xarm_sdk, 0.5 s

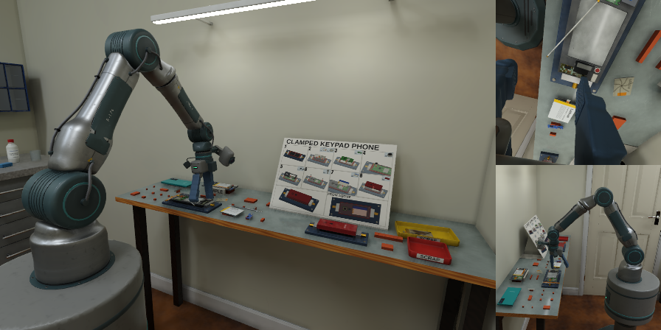R 542 -44 50, 0 -12 -99, 100 -1 0, 85. Base. Camera -332 -626 405, 88 42 -22, 43 -90 1
arm.set_servo_cartesian([542.0, -44.5, 50.1, -179.9, 7.1, 89.5])
arm.set_gripper_position(801)
base.move(0.0, 0.0, 0.0)

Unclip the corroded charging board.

arm.set_servo_cartesian([547.3, -45.9, 43.8, -180.2, 7.8, 89.5])
